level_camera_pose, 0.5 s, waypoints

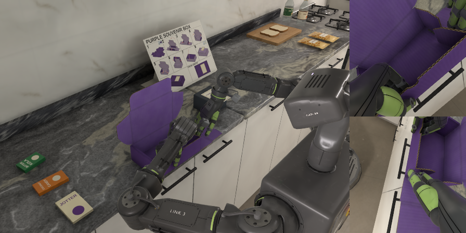R 172 789 1055, 35 93 14, -85 38 -37, 29, tips 55 104 74, 27 141 99, 4 154 102, -17 140 104, -40 121 88. L -5 820 887, 8 99 -12, 61 -14 -78, 0, tips 15 -37 124, 21 -50 125, 4 -49 125, -12 -46 121, -28 -49 109. Base. Camera 1759, 0 57 82, 100 0 0
R543697514535593514415538463029t500500500i500500500m500500500r500500500l500500500 L499705472508599488561486422000t500500500i500500500m500500500r500500500l500500500 B500500500

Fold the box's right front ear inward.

R537696503535592515415538463027t501499500i501503498m501496504r500505494l499502497 L499706471508599488561485422000t501471486i498519491m501505497r500503499
